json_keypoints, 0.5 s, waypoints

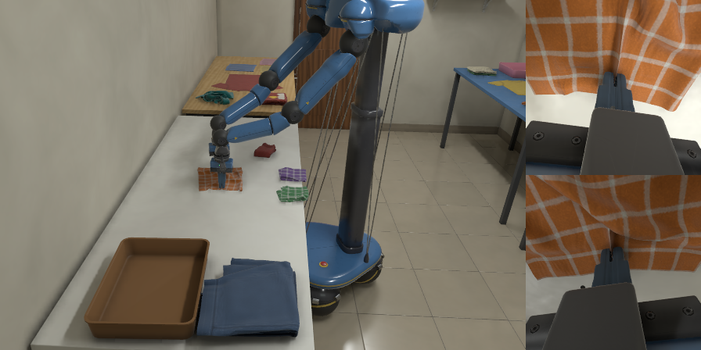R 601 -5 16, 0 0 -100, 100 -4 0, 2. L 613 169 15, 1 0 -100, -97 26 -1, 2. Base. Camera 825 1898 950, -20 -87 -45, -98 21 2
{"right": {"points": [601.2, -5.1, 135.7, 590.2, -5.0, 15.7, 612.2, -5.9, 15.7]}, "left": {"points": [612.0, 169.0, 135.4, 602.3, 171.7, 15.3, 623.5, 166.1, 15.5]}, "base": [0.0, 0.0, 0.000]}

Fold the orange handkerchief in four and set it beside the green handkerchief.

{"right": {"points": [594.4, -8.9, 175.7, 585.2, -9.0, 55.7, 605.2, -9.6, 55.8]}, "left": {"points": [606.6, 169.8, 175.2, 602.9, 170.2, 54.9, 622.9, 167.5, 55.9]}, "base": [0.0, 0.0, 0.001]}
